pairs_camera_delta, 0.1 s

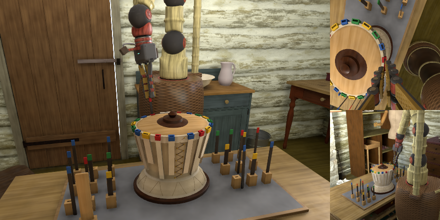R -55 -64 862, 12 97 19, -51 -10 85, 2. Base. Camera 551, 0 -95 -32

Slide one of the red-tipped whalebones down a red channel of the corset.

position x=+4 y=+34 z=+7 rotation rx=+0.0 ry=+0.0 rz=+0.0 grip=-2 | base forward=+0 left=+0 turn_left=+0.0
